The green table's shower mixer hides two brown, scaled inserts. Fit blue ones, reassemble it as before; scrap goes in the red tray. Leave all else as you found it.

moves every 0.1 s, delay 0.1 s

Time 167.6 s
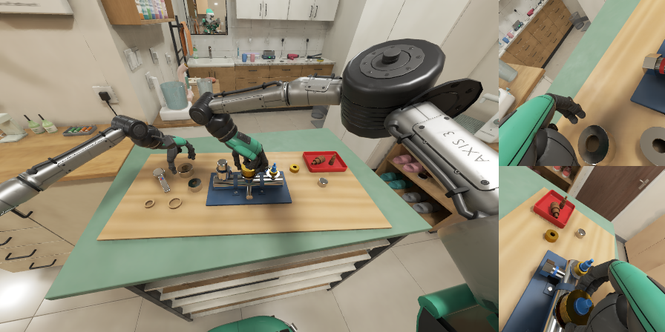C541 R500589352500600501600500491042t515517624i524574625m506574625r490543556l478541551e543518313 L439600371500600500457500410075t515498624i524409625m506409625r490460566l479461560e394556272 E489536

R500500499499491500500t500499500i500502500m500502500
R500500499499477500500t500499500i500502500m500503500e509489498
R500500500500462499500t500498500i500503500m500503500
R501499500500450499500t500496500i500503500m500503500
R501499500500445499500t500498500m500503500r500500501l500500501e533480494
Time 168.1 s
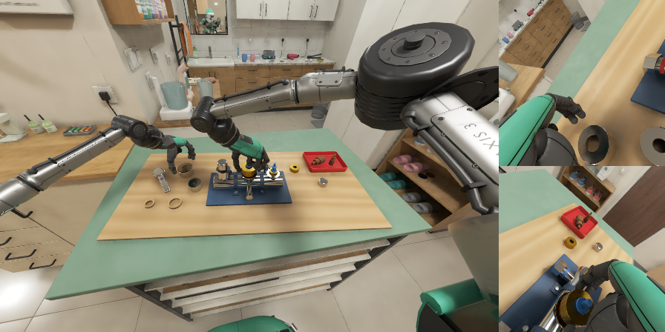C541 R500590352500600501593499538049t516514624i524578625m506578625r490543556l478541551e550513312 L439600371500600500457500410075t515498624i524409625m506409625r490460566l479461560e395556272 E489536

R501499500499443499500r500498503l500500503
R500499499499442499500i500501500r500499503l500499503
R500499499500442500500r500498506l501498505e548492489
R500499500500442500500r500500504l501499503
R500499500500443500500r500500504
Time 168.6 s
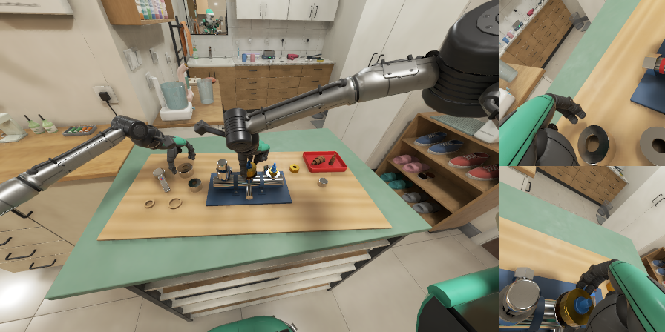C541 R500589352500600501528499596052t515513624i524580625m506580625r490541561l478540555e566508309 L439600371500600500457500410075t515498624i524409625m506409625r490460566l479461560e394556272 E489536

R500499500499443500500r500500502l500500502
R500499500499447500500r500500502e543518487
R501499501499451501500r500500502
R501500501500455501500l501500501
R500499502500459501500r500499501l501500501
